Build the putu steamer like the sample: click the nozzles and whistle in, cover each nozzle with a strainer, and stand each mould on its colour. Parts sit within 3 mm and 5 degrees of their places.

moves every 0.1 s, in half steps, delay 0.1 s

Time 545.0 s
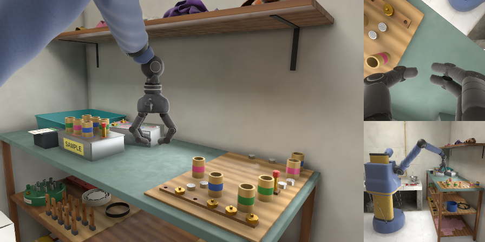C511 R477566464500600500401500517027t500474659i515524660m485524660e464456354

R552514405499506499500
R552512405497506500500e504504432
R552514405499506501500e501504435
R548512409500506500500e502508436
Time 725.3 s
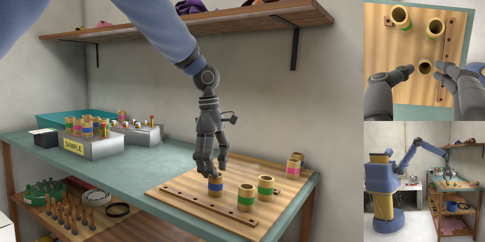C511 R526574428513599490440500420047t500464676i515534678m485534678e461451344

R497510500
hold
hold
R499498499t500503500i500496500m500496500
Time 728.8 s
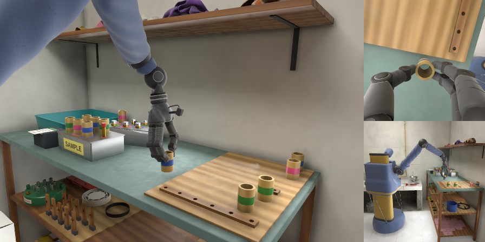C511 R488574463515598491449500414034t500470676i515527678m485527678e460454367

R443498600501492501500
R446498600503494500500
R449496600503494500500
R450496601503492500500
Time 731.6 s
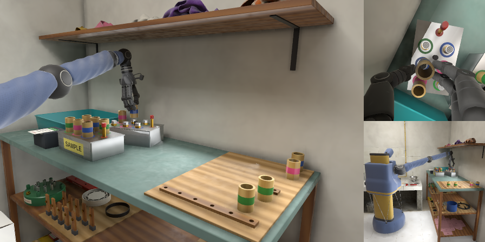C511 R436550591517598495477499403034t500470676i515527678m485527678e389514473

hold
R500496492503500503500
R499498490503500503500
R499498487
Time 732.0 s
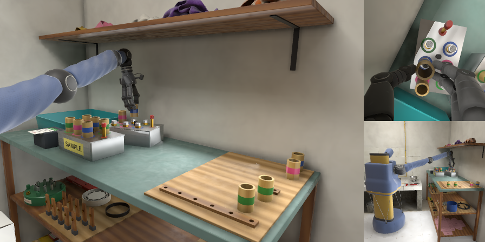C511 R436550593517598496477500403034t500470676i515527678m485527678e392517473

hold
hold
R496500484500500503500e504490499
R495504483499500504500e500476492
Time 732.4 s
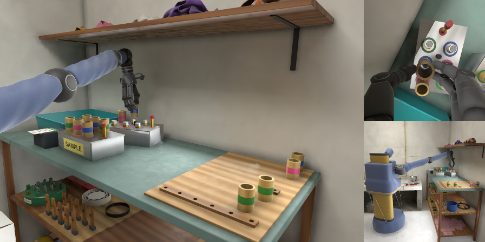C511 R436550593516599496477500403034t500470676i515527678m485527678e392516473

R495506483500500503500
R496512487
R497520489e501492499
R497528491e504494499
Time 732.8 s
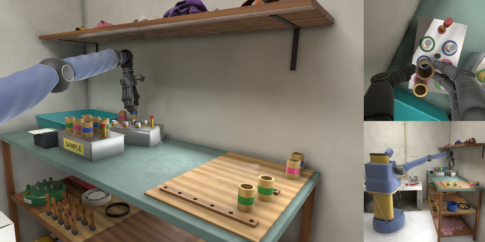C511 R436552592514599496477499403034t500470676i515527678m485527678e390507470

R497526491e506504503
R499520493e506518506
R499514493e506524509
R497510494e508528509
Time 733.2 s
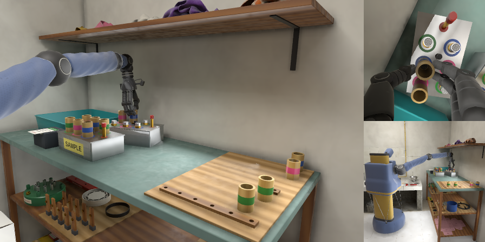C511 R436558592514599496477499403034t500470676i515527678m485527678e389502468

R497504494e510530510
hold
hold
hold
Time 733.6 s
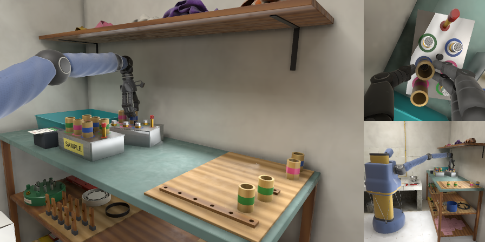C511 R436560592514599496477499403034t500470676i515527678m485527678e389501468

R499498493t500505499i500495499m500496499
R499496493t500501500i500500501m500500501
Rt500499500i500502500m500502500
R497492494t500498500i500503500m500503500
R499476493t500498499
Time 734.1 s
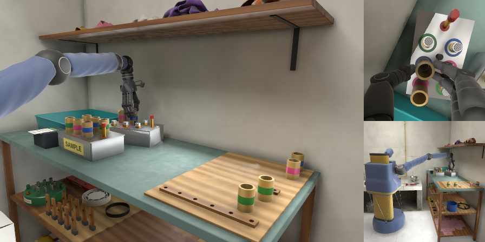C511 R436559592514599496477499403036t500469676i515528679m485528679e389501468

R499456490t500498500
R503446475501500501500t500499500i500502500m500502500
R509452458500500503500t500498501i500504500m500504500
R517470439501500504500
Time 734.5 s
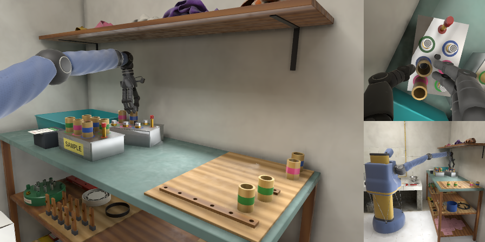C511 R437553590514599496477499403041t500467676i515531679m485530678e390498467

R522492431501500504500e503426460
R530506424501500504500t500499500e513436459
R537522417501500504500
R547530407500500506500
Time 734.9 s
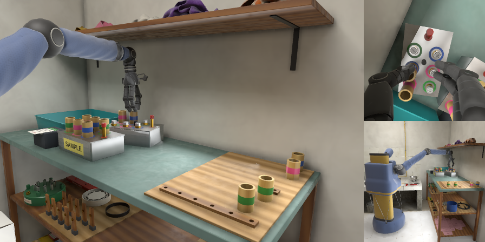C511 R441550577510599497477500403046t500465677i515534679m485534678e391477455

R552524402500500506500
R555514402501500507500
R558504402501500507500
R561502402501500507500
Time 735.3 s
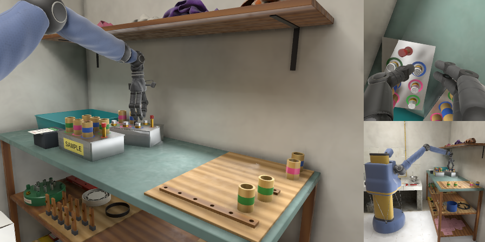C511 R452557557506600499477500403046t500465677i515534679m485534678e401461440

R562502403500500506500
R565504403498500507500
R567504405500500508500
R567504405501500507500
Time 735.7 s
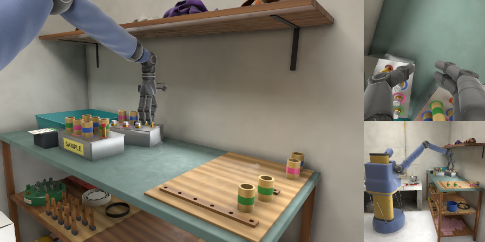C511 R464558540501600500478500403046t500465677i515534679m485534678e413451424

R567502408500500506500
R565500409500500506500
R569504408501500507500
R569504408501500507500
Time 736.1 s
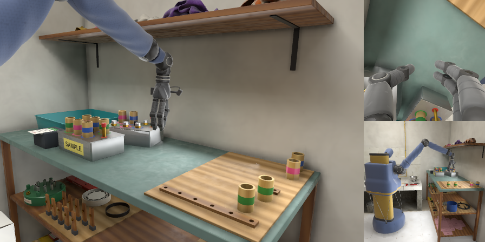C511 R480559518495600501478500403046t500465677i515534679m485534678e424447409

R572504408501500507500
R569504411500500506500
R572504411500500506500
R572504411500500506500
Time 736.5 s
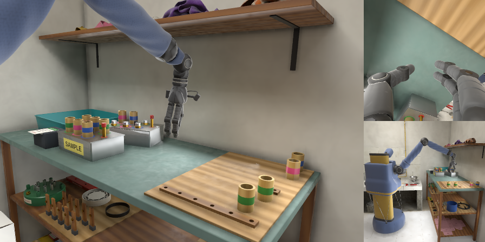C511 R495561498489599503478501403046t500465677i515534679m485534678e434445396

R574502409501500507500
R572502411501500507500
R574504412501500507500
R574504412500500506500
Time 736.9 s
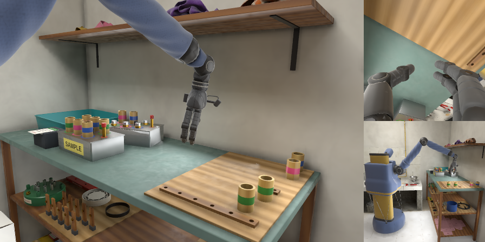C511 R510563480484599504477501403046t500465677i515534679m485534678e443446385

R574504412500500506500
R574504412501500507500
R574506412501500507500
R575506411501500507500
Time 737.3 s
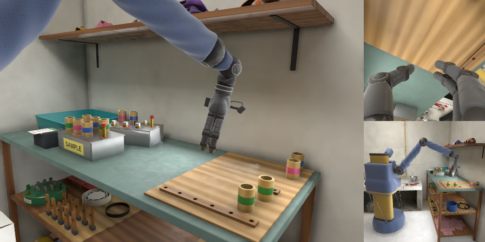C511 R526564461478597506477501403046t500465677i515534679m485534678e451449376

R575504414500500506500
R575504414500500506500
R574506415501500507500
R574506415501500507500
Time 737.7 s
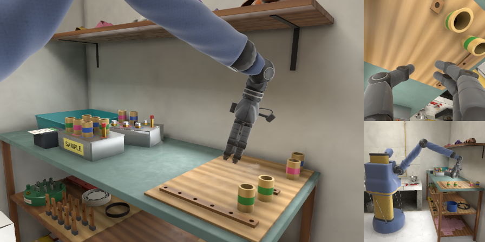C511 R542566443473596507477500403047t500465677i515534679m485534678e459454369

R573504418500500506500
R565504426500500506500
R549502444
R530502465500500503500
